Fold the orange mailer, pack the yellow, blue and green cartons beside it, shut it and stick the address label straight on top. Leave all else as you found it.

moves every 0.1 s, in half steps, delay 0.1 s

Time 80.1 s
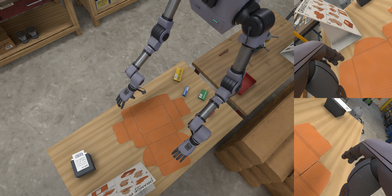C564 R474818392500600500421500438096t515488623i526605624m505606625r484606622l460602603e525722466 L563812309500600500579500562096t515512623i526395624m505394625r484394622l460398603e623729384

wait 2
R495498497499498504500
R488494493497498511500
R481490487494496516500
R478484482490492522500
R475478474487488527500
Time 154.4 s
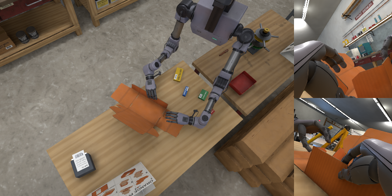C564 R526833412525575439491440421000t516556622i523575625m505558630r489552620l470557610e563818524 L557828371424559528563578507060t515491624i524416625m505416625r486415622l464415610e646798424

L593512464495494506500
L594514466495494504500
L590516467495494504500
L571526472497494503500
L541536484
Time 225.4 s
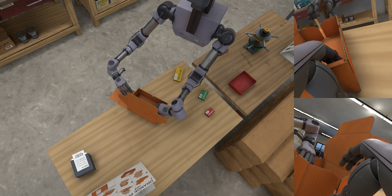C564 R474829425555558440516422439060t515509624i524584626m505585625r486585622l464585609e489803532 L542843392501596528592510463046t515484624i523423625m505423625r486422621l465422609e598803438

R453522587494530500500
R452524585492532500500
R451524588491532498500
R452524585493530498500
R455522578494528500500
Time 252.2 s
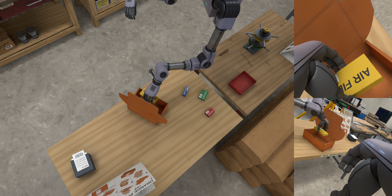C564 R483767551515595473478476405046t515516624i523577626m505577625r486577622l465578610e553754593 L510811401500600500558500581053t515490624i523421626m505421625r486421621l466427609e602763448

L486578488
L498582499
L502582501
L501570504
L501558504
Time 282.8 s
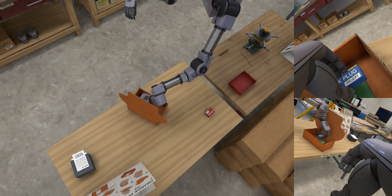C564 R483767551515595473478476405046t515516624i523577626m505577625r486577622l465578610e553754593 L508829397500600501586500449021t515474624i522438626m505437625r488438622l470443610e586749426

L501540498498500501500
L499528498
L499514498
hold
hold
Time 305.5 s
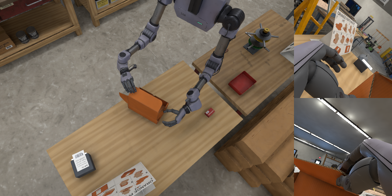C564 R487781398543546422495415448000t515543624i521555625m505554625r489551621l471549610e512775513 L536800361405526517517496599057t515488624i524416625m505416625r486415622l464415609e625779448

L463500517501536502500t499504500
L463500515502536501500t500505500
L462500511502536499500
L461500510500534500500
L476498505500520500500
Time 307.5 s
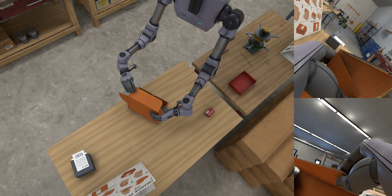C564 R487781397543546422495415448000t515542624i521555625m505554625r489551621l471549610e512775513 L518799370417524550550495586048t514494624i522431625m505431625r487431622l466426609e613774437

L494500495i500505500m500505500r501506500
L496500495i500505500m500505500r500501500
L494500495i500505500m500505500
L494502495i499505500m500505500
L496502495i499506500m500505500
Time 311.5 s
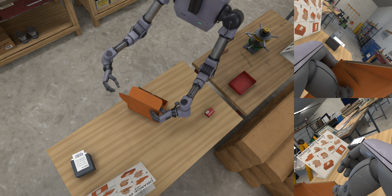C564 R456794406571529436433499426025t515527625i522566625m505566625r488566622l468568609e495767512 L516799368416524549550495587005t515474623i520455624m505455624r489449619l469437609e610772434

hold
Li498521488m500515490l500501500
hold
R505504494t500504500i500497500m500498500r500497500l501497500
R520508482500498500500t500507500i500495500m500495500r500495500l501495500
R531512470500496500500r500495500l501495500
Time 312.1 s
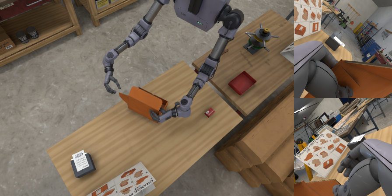C564 R457795405571529436433500426022t515528625i522565625m505566625r488565622l468566609e496767510 L516799368416524549550495587005t515474623i520455624m505455624r489449619l469438609e610772434

R531512470500496500500t500506500i500495500m500495500r500495500l501495500
R525510478500496500500t500506500i500495500m500495500r500495500l501495500
R514506490t500506500i500495500m500495500r500495500l501495500 Lm500516489l500501500
Rt500506500i499495500m500495500r500494500l501495500
Rt500506500i499495500m500495500r500494500l501495500
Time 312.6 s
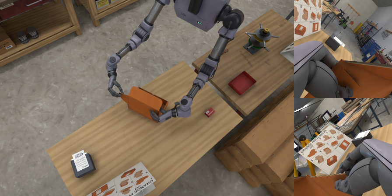C564 R463797399573529438435500424006t515537625i521558625m505558625r488558622l469559609e498767505 L516799368416524549550495587005t515474623i520455624m505455624r489449619l469438609e610772434

R501500504500502500500t500502499i499494500m500495500r500497500l501495500
R510500512499508498500m500495500r500500499l501496500
R518502520499514496500t502512496i500496498m500499499r500496499l501496500
R526502525497518497500t503522492i499493496m500498498r500497499
R532502524497520497500t504530487i499488494m500495496r500496498 Li498520489m500517488l500501500
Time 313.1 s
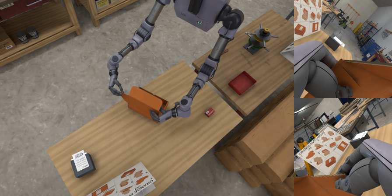C564 R464797401570528434431500428000t514538625i521553626m505553626r489555622l471552610e502770510 L516799368417524550550495586005t515475623i520455624m505455624r489449619l469439609e610772434

R535502519496520495500t504526488i499486494m500493496r500494498
R539502513494520495500t504524489i499485493m500492496r500494497
R544502508494518495500r500495498
R547502503494516493500i499484493r500495498
R547502496494514493500r500497499
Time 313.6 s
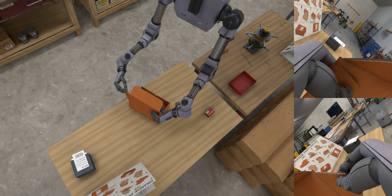C564 R473797407555524420418500443000t514542624i521555625m505554625r489553621l471549609e522779521 L517799367417524550550495586004t514474623i520455624m505455624r489449619l469440609e610772434

R544500493494512495500t504525489r500499500l500499500
R544500487495506497500i499485494
R545502482497500497500 Lt503464485i498519489m500517487l500501500
R537502483 Lt505462483i498521488m500510494l500501500
R527500486t502528487m500491497r500498499l500501500
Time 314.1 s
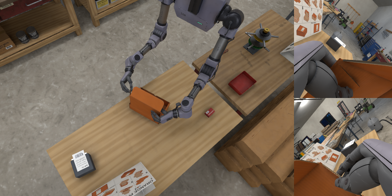C564 R480797406546521414412499452003t516540625i521557626m505557625r489552621l471549609e533780521 L518799367417525550550496586004t514475623i520456623m505455623r489449619l469440609e611772433

R521500487499492496500
hold
R519502486
hold
hold
R517502493501490498500t502525490i499485495m500492498r500499500l500499500
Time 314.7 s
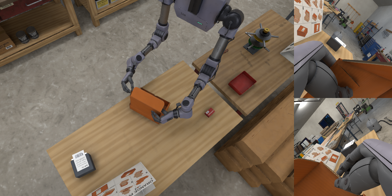C564 R481797405545520413411499454004t516539625i521558626m505558625r489552621l471550609e535780520 L518799366417525550550495586004t514475623i520456624m505455624r489449619l469441609e611772433

R516502497501492498500t501511497i499494498m500496499
R516504499t500499500i500501500m500500499r500501500l500501500
R518502497499492498500m500501500 L483502513
R518502497499494498500t500501499l500502500
R520502496i500498500m500500499r500502500l500502500
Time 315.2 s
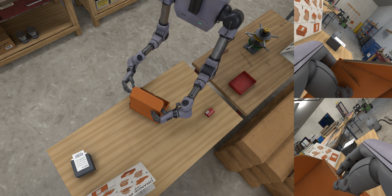C564 R483797407546520413412500453014t516533626i522562627m505560625r489552621l471551609e537781521 L517799367417524550550495586004t514475623i520455624m505455624r489449619l469441609e610772434

R522502496500498500500t500503499i500498499m500501500r500503500l499503500
R521502494500498500500t500500498i500500498m500505499r499508500l499505500
R520502492t499496498i500501497m500509501r499510501l497513500
R518502490t499496497i500499497r499510501
R513500494t499497497i500498497m500503500
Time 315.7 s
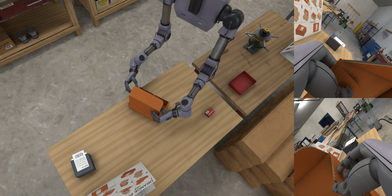C564 R488797406546520413412500453023t516529625i522567626m505566625r488561621l469560609e541780520 L516799368417524550550495586005t514475623i520455624m505454624r489449619l469441609e610772434

R507500496t499499499i500498498m500499500l499504500
R504500499t500501501i500497499m500498500
Rm500497501
Rt500501501m500498500
hold
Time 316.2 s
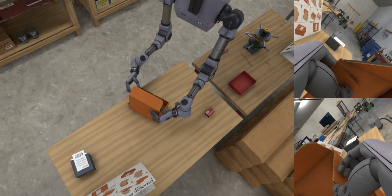C564 R489797405547520414412500453023t515528624i522566624m505566626r488566622l468566609e542780520 L516799368417524550550495586005t514475623i520456624m505454624r489449619l469441609e610772434

Ri500498501
hold
Ri500498501
R500500500
R498500501t500498500i500501500m500502500r500502500l499502500
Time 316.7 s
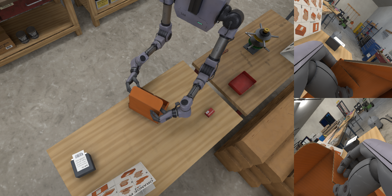C564 R489797405547520414412500452022t515528624i522565625m505565625r488566622l468566609e542780520 L516799368417524550550495586005t514475623i520455624m505454624r489449619l469441609e610772434

R486500508t500494500i500505500m500506500r499506500l499506500
R474502518t500491500i501511500m500509500r499509500l498509500
R465502521502496501500t500489500i501516500m500511500r499511500l498510500
R463502517505492503500t500489500i502518500m500511500r499511500l498509500
R461498516505486503500t500489500i502518499m500511500r499510500l498510500
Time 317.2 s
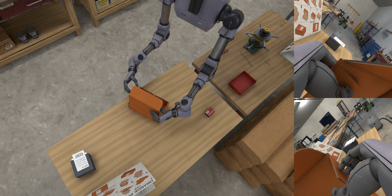C564 R483798408548521415413500451043t515518624i523577625m505575625r487576622l466576609e534781523 L516799368417524550550495586005t514475623i520455624m505454624r489449619l469441609e610772434

R462496520505484503500i501506500
R463492530502490501500i500499500
R463490538
R453490533i500497500
R441492513500504500500
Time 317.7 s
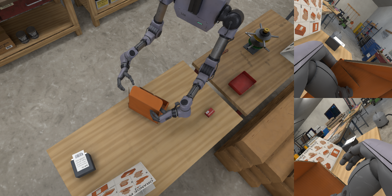C564 R473796416555524420418500443061t515509624i524585625m505584625r486584622l464585609e519780531 L516799368417524550550495586005t514475623i520455624m505454624r489449619l469441609e610772434

R435498486502508501500
R443508463502510501500
R473520445
R502528439
R511520459
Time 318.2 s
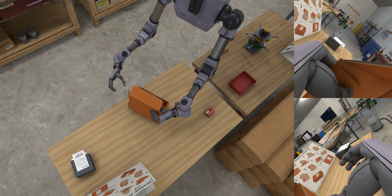C564 R460797410551525417415500448061t515509624i524585625m505584625r486584622l464585609e512777522 L516799368417524549550495587005t514475623i520455624m505454624r489449619l469441609e610772434

hold
R501502502
Lt505463484m500512493
R504500499
R517500493
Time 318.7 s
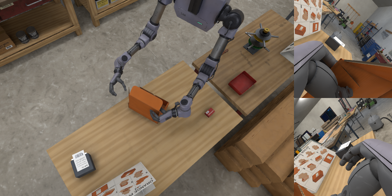C564 R462800404551525417415500448061t515509624i524585625m505584625r486584622l464585609e513776517 L516799368417524550550495586005t514475623i520455624m505454624r489449619l469441609e610772434

R536502487500498500500
R543502485499488498500
R542500487500478500500
R535498485500470500500
R534500481502468499500
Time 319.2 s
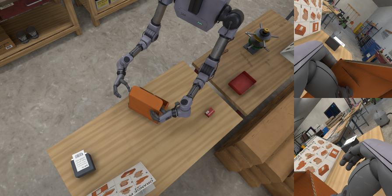C564 R472800401560525424421500438059t515510624i524585625m505585625r486584622l464585609e514776513 L516799368417524550550495586005t514475623i520455624m505454624r489449619l469441609e610772434

R531500478500466500500
R532500474500464500500
R527500473500466500500t500498500
R527498471500468500500
R516498483502480499500
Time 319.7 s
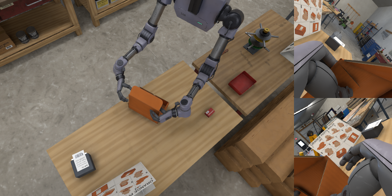C564 R481800395581524446445500417061t515509624i524585625m505585625r486584622l464585609e505767500 L516799368417524549550495587005t514475623i520455624m505454624r489449619l469441609e610772434

R507500494t501499500
R502502501500500500500
Rt501500500
hold
R504500499t501502500i500498500m500498500r500498500l500499500
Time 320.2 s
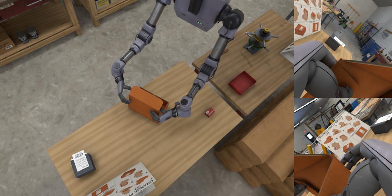C564 R482800394584524452450501413062t515508624i524585625m505585625r486584622l464585609e504766499 L516799368417524550550495586005t514475623i520455624m505454624r489449619l469441609e610772434

R517498501t500505500i499494500m500495500r500495500l501495500
R530496502t500506500
R528500496t501500500i499495500m500495500r500495500l501496500
R516500489t501498500i500495500m500495500r500495500l501496500
R509500487i500495500m500495500r500495500l501496500
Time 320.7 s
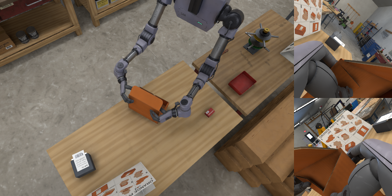C564 R487799393584524451450501414052t515512624i523578625m505579625r486579622l465579609e508768500 L516799368417524550550495586005t514475623i520455624m505454624r489449619l469441609e610772434

R507500489i500496500m500495500r500495500l501496500
R505500490i500496500m500495500r500495500l501496500
R505500490i500496500m500495500r500495500l501496500
R505500490i500496500m500495500r500495500l501496500
R503500491i500496500m500495500r500495500l501496500
